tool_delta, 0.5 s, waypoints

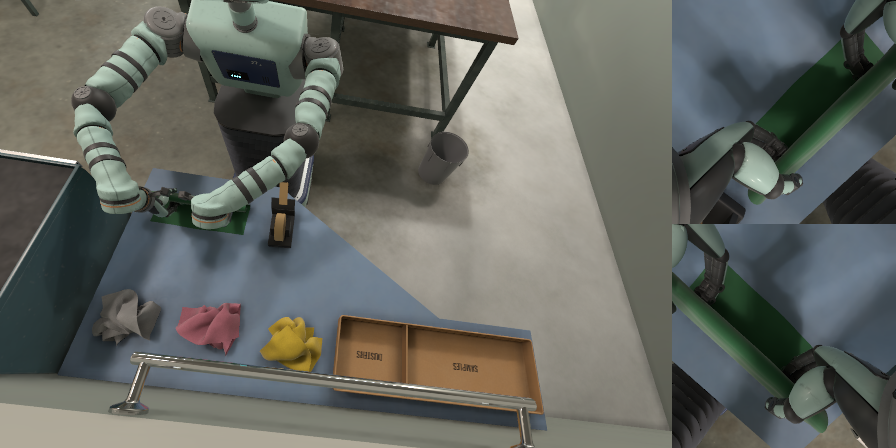R -384 817 461, 18 47 86, -5 88 -47, 19, tips 13 23 104, 18 55 105, 3 55 105. L -233 817 443, 3 47 88, 6 -88 47, 19, tips 13 -23 104, 17 -55 105, 3 -55 105. Base. Camera 875, 10 90 43, 99 -11 0

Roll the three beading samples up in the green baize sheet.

R499493513490500500501t500500500i500501500m500500500 L499507513511500501503t500502500i500499500m500499500 B500500500
